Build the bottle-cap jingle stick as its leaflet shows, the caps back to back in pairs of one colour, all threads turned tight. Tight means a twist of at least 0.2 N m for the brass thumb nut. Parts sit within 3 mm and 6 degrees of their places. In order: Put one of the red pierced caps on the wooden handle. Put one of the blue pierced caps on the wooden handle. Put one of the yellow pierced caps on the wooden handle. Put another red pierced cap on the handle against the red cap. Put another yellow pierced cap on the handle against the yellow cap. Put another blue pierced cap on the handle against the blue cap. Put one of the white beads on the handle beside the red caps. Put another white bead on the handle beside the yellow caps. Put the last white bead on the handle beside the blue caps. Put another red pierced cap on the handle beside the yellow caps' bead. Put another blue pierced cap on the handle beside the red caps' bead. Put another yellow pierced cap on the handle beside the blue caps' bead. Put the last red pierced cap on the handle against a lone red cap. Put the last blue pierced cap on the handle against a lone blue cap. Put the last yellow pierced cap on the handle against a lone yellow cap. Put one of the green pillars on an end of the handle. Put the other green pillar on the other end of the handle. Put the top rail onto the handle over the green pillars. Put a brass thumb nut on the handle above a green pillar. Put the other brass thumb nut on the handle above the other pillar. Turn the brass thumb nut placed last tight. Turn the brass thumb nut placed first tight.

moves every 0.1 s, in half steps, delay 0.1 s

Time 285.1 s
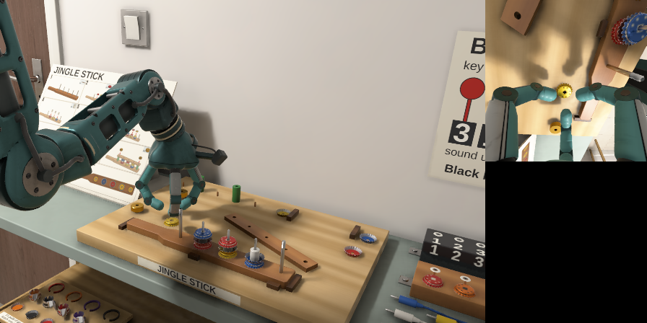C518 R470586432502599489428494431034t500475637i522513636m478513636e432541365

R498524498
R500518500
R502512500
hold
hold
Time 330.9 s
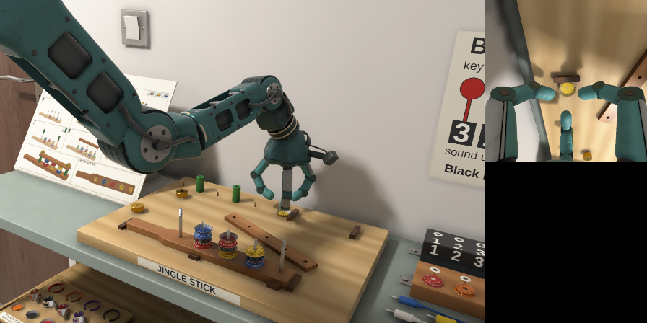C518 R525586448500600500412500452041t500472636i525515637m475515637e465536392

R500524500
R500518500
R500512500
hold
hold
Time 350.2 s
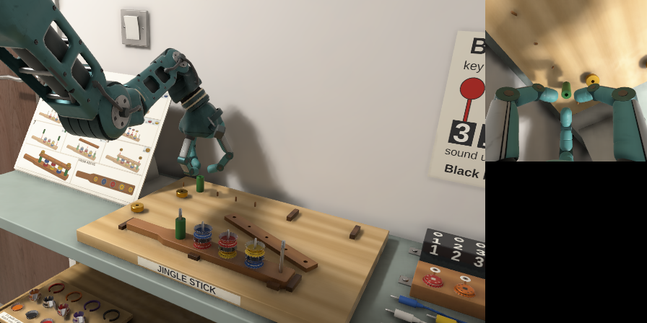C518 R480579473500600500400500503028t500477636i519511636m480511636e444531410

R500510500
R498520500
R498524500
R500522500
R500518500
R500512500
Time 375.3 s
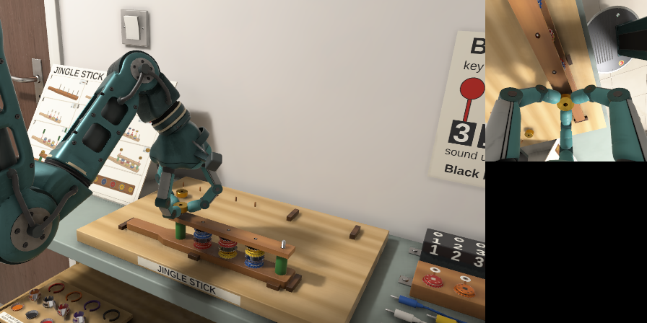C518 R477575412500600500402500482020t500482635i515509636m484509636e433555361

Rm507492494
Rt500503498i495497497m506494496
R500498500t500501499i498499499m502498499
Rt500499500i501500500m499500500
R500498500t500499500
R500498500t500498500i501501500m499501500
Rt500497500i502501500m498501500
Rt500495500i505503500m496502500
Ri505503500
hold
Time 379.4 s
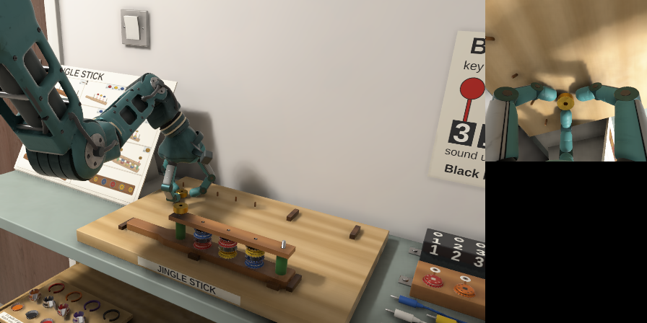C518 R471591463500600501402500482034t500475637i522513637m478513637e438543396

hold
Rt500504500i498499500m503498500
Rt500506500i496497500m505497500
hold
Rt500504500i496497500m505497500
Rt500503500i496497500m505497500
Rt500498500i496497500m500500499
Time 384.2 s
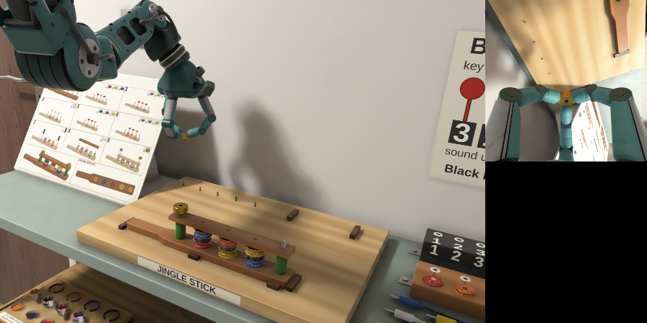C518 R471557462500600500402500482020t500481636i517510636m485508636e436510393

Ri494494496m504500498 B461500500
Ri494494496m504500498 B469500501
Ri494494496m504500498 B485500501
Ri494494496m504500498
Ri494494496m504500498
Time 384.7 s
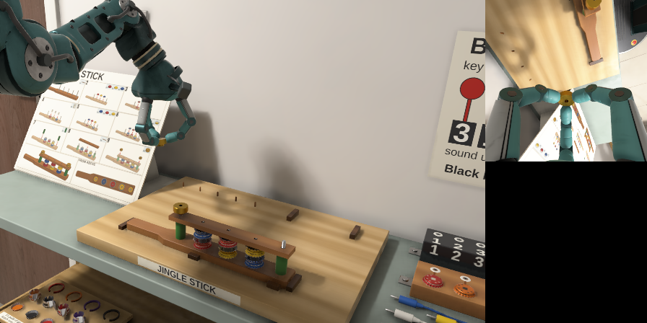C518 R461555447501600502402501482020t500481636i517510636m485508636e430510382

Ri494494495m504500498
Ri494494495m505500498
Ri494494495m505500498
Ri494494495m505500498
Ri494494495m505500498
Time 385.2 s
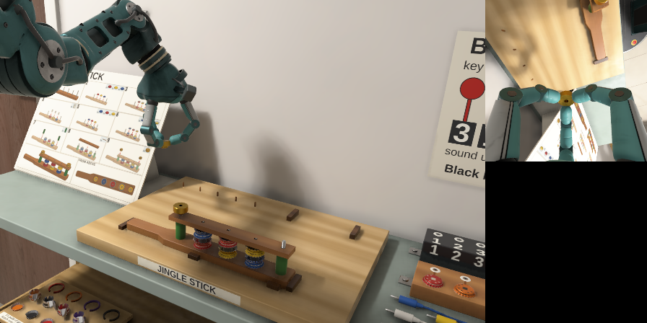C518 R463556449500600501402500482020t500481636i517510636m485508636e430510383

Ri494494495m505500498
Ri494494495m505500498
Ri494494495m505500498
R504498491i494494495m505500498
R513500478i494494495m505500498
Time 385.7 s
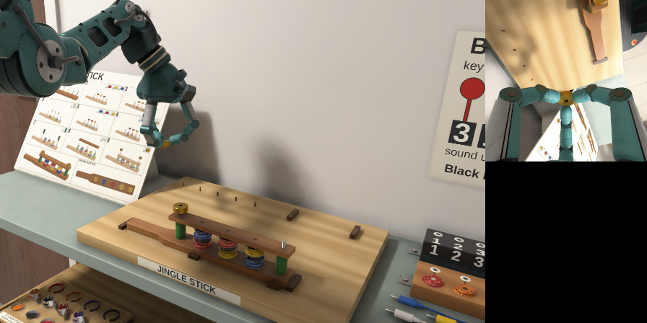C518 R463557450500600500402500482020t500481636i517510636m485508636e430510383

R532506464i494494495m505501498
R551514447i494493495m505501498
R566518434i494493495m505501498
R570518424500498500500i494493495m505501498
R571516420i494493495m505501498
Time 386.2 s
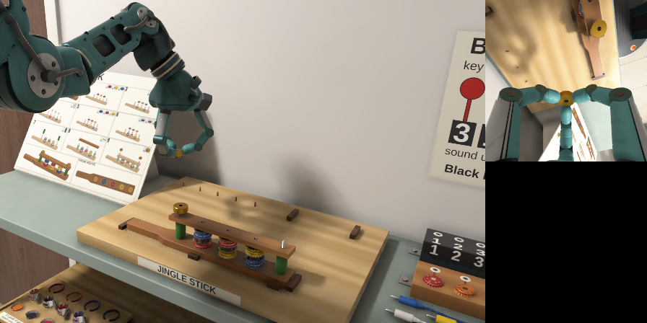C518 R475559437500600501402500482020t500481636i517510636m485508636e434515372

R571518420i494493495m505501498
R571518422i494493495m505501498
R573518423498498500500i494493495m505501498
R572518425i494493495m505501498
R573518423i494493495m505501498
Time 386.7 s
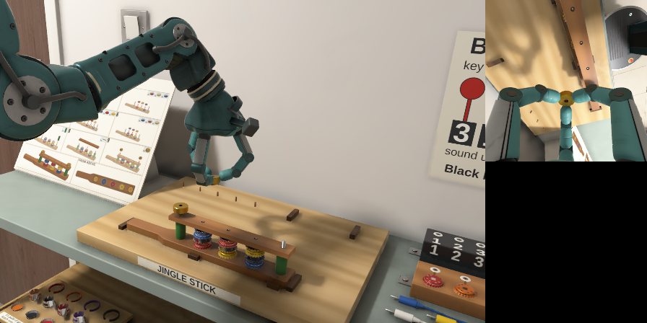C518 R494564416500600500402500480020t500481636i517510636m485508636e437518360

R571518422500498498500i494493495m505501498
R571518422i494493495m505501498
R565516430t500504498i493493495m505501498
R557514440i494493495m505501498
R542510455i494493495m505501498
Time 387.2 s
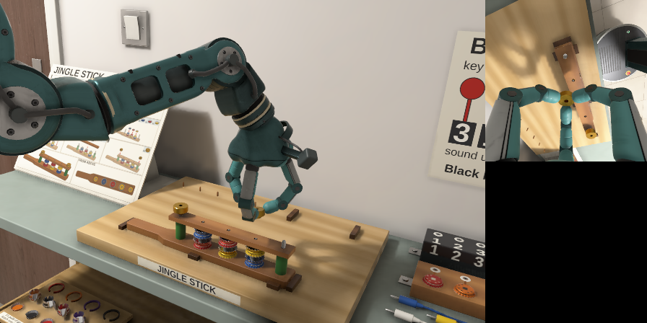C518 R512569397500600501402500479020t500481636i517510636m485508636e442518354

R526506473i494493495m505501498
R513502486i494493495m505501498
R508500491i494493495m505501498
R503500495i494493495m505501498
R502500498498498500500i494493495m505501498
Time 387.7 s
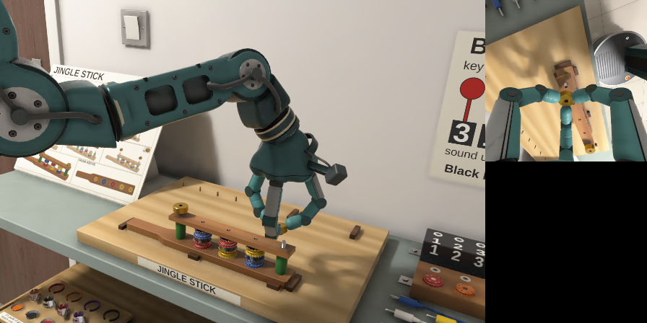C518 R518570391500600500402500479020t500481636i517510636m485508636e444518353

Ri494493495m505501498
R500500500500500500500i494493495m505501498
Ri494493495m505501498
Ri494493495m505501498
Ri494493495m505501498
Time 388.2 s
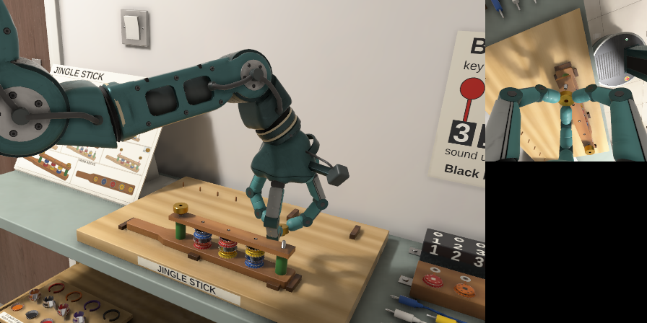C518 R518570390500600500402500479020t500481636i517510636m485508636e444518353

Ri494493495m505501498
Ri494493495m505501498
Ri494493495m505501498
Ri494493495m505501498
Ri494493495m505501498
Ri494493495m505501498
Ri494493495m505501498
R502502498i494493495m505501498
R507508495i494493495m505501498
R509510494i494493495m505501498
R507510497i494493495m505501498
R502510498i494493495m505501498
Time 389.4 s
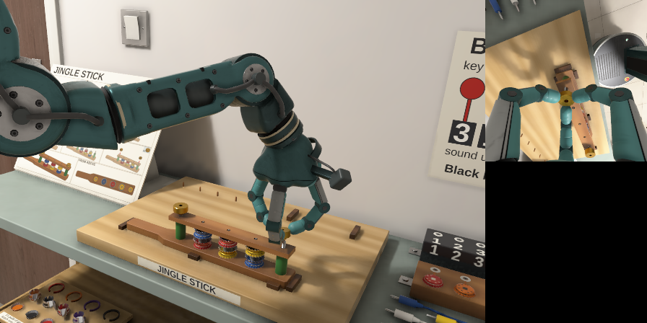C518 R519572390500600500402500479020t500481636i517510636m485508636e444518353

R500510500i494493495m505501498
R498512500i494493495m505501498
R500512502i494493495m505501498
R498512502t500504497i493492494m505501498
Rt500505497i494492495m506500498
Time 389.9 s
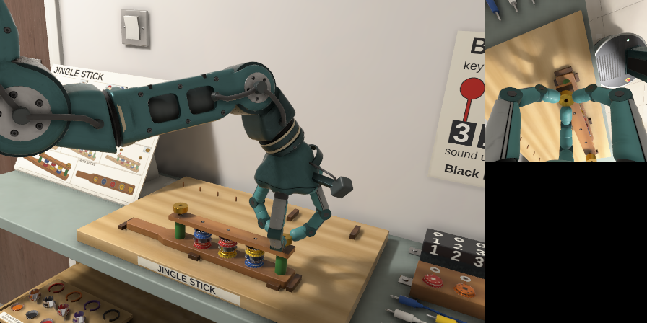C518 R519574389500600500402500479020t500481636i517510636m485508635e444518353

Ri493492495m507500497
Rt500506497i493492495m507500498
Ri493492495m507500498
R500508500500500502500t500503498i496495497m504500499
R500506498499500504500t500501500i499499500m501500500
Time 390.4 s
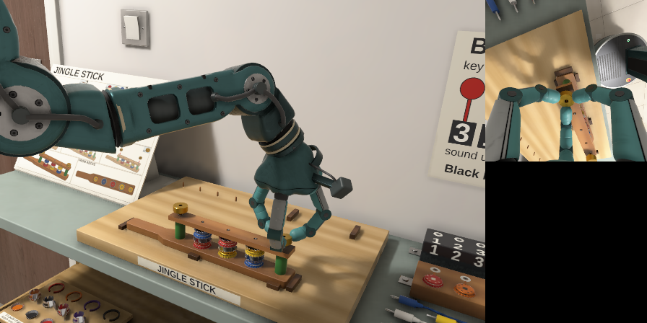C518 R519574389501600500402501479020t500481636i517510636m485508635e445518353

R501506496499500506500t500499500i501500500m499500500
R503508496498500508500t500498500i501501500m499501500
R503508495t500497500i502501500m498501500
Rt500497500i503501500m497502501
R501502496498498502500
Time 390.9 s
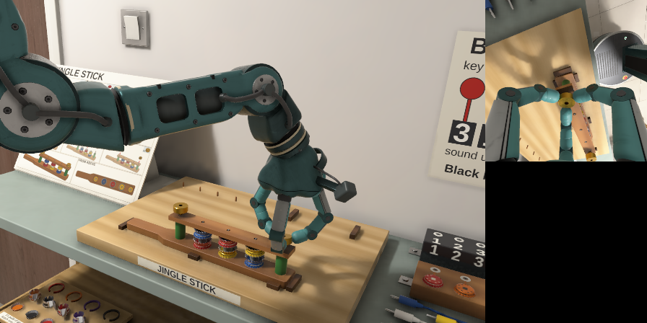C518 R520575389496600500402496479025t500478636i518511636m483510634e447517354

Rm498501501
R500500500500500500500
hold
hold
Rm499501500
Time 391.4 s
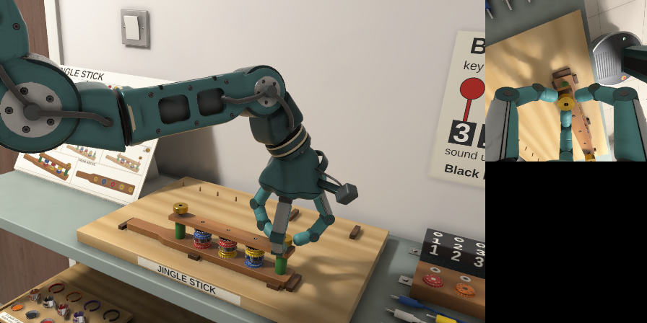C518 R520575389496600499402496478029t500477636i520512636m481511635e447517354

Rm498501501
hold
Rt500505501i497498501m503498501
R500500502500504500500i496498501
R500500502500522500500i496498500
R498500500500560500500t500499500i495497500m504497500
R498500500500592502500t500500499i498499499m501499499
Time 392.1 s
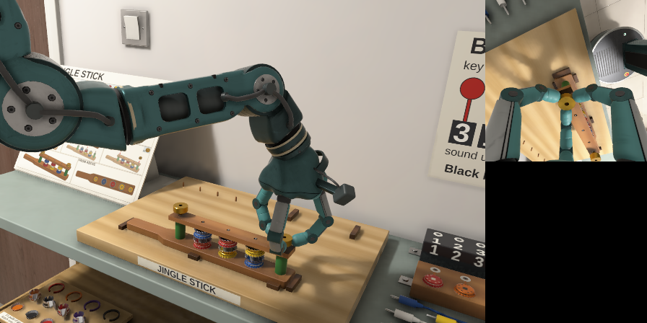C518 R520575389495600500400495498022t500480637i517510637m483510637e447516355

R500500500500608500500t500504497i494497496m505497496
R502500502498612500500t500508495i491495493m509495493
R502500502498614500500t500510494i489493491m512493491
R502498500500614500500t500508495m511493492
R502498500500614500500i490494493m511493493
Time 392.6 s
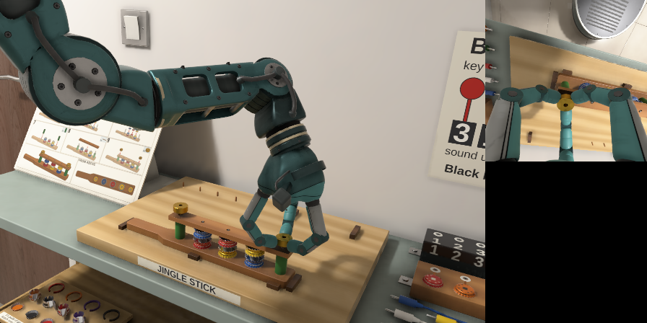C518 R519576389498600504445495583019t500482635i515509635m484509635e457510364

R502498500500614500500
R502498500500614502500m511493493
R500498500500614502500m511493493
R500498500500614502500
R500498500500614500500
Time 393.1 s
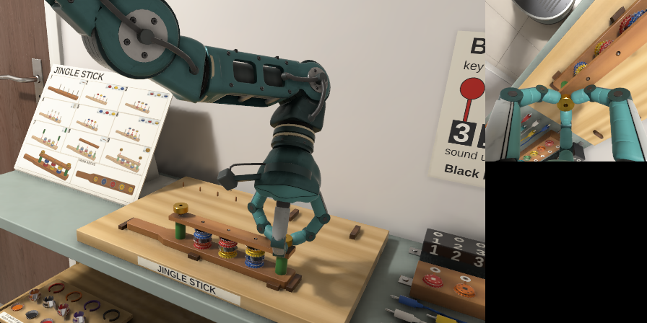C518 R520576389502600504544495590019t500482635i515509635m484509635e472497370

R500496500500614500500
R500498498502612500500
R500498498502612500500
R500498498500614500500
R500498500500614500500
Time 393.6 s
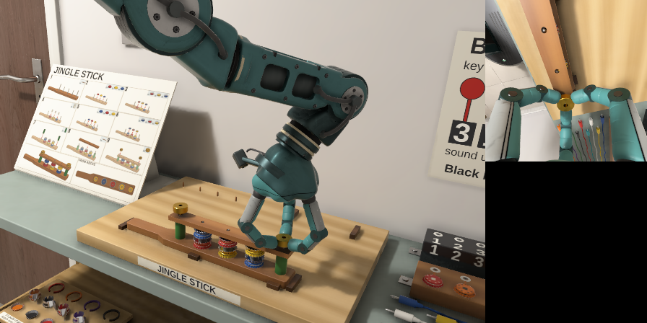C518 R520576389505600500600495508019t500482635i515509635m484509635e478494365

R500500500502614500500
R500500500502614500500
R500498500502614500500
R498498500500614500500
R498500500500614500500t500507496m511493493
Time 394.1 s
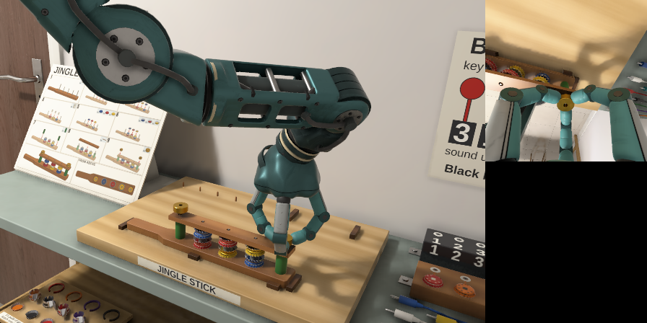C518 R520576389503600496558495418019t500482635i515509635m484509635e467506355

R498500500500614500500m510492492
R498500500500614500500m510492492
R498500500500612498500m510492493
R498500500500612498500m510492493
R498500500500614500500m510492493
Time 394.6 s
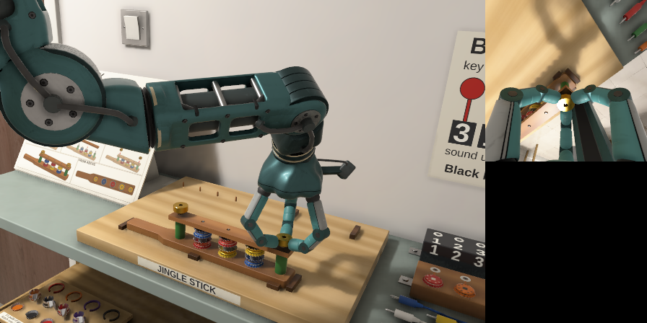C518 R520576389498600496460495409019t500482636i515509635m484509635e452515351

R500498502500596500500m510492493
R500498502500554498500m510492493
Rm510492492
Rm510492492
Ri491494494m510492492
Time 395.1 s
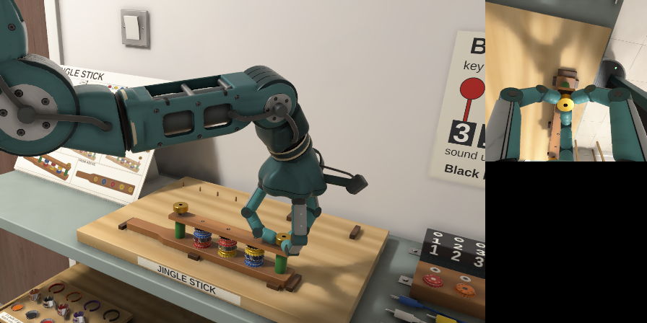C518 R520576389497600498424496435019t500482636i515509635m484509635e448517352

Ri491494494m510492493
Ri491494494m510492493
R498498500i491494494m510492493
Ri491494494m510492493
Ri491494494m510492493
Ri491494494m510492492
Ri491493494m510492492
Rt500506497i492494495m509493494
R500498500500498500500t500503499i496498498m504497498
R500498500500492500500t500499500i500500499m500500501
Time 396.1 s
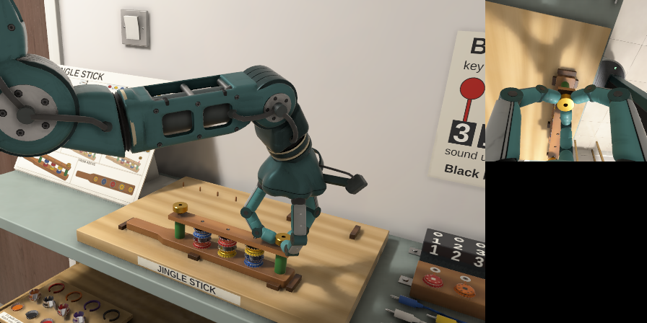C518 R519576389497600498424496435020t500482636i515509636m484509636e448517351

R498500500500460500500i501500500m499500500
R498500500500422500500t500498499i501501499m499501499
R498498500500398500500t500498499i502501499m498501499
R500500500500390500500t500497499i503501499m497502499
R502500500500386500500
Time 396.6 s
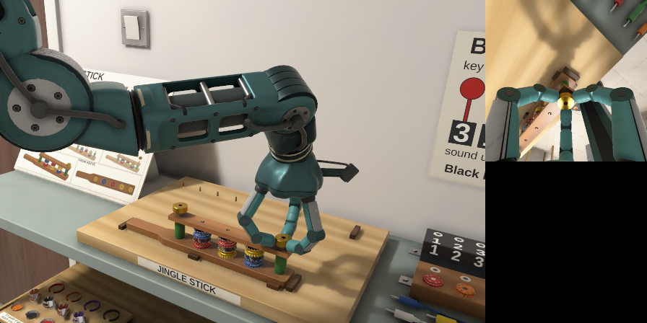C518 R519576388499600496482495402026t500478636i518510636m482510636e454514351

R502498500500386500500m498501500
R502498500500386500500t500499501i501501501
R502500500500386500500m499500501
R502500500500386500500
R500498500500386502500
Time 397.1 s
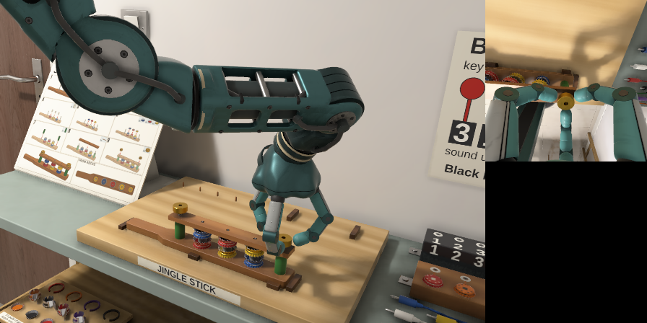C518 R520576388504600497576495435030t500476636i520512636m480512636e470504357

R500498502500386502500
R500498502500386500500
R500500502500388500500
R498500502500388500500
R498498502500386500500
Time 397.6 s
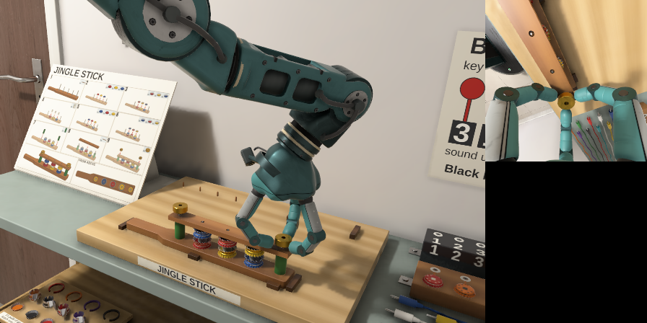C518 R520575389504600502595495532030t500476636i520512636m480512636e478493367

R498500500500386500500
R500500500500388500500
R500500500498388500500
R498500502498386500500
R498500502500386500500
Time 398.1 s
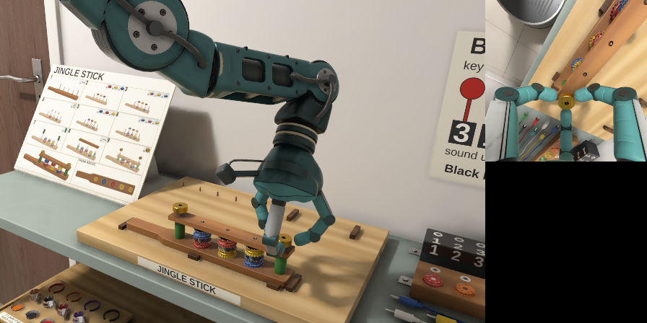C518 R520575389501600505521495598030t500476636i520512636m480512636e469500370

R498500500500386500500i501500500
R498500498500388498500
R498500498500388498500
R498500500500388500500
R500500500500386500500
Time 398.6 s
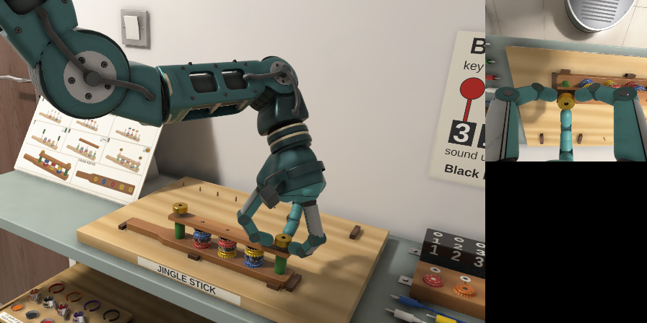C518 R519575389496600503427495568031t500476636i521512636m480512636e454512362

R500500500500386500500
R498500498500386498500
R498500498500390498500
R500500498500424498500
R502500498500468498500
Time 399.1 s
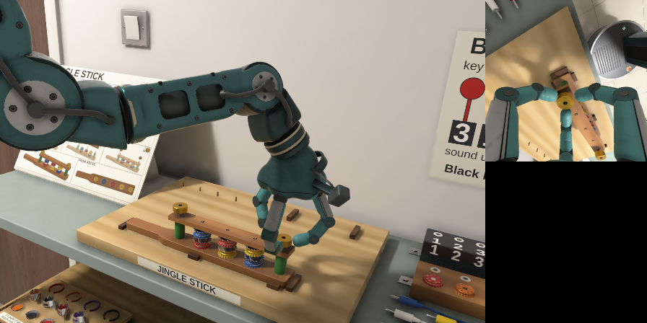C518 R519575389496600499402496481031t500476636i521512636m480512636e447517354

hold
hold
R500500502500504500500t500502500i499499500m501499500
R500500500500512500500t500505500i496498500m504498500
R498500500500548502500
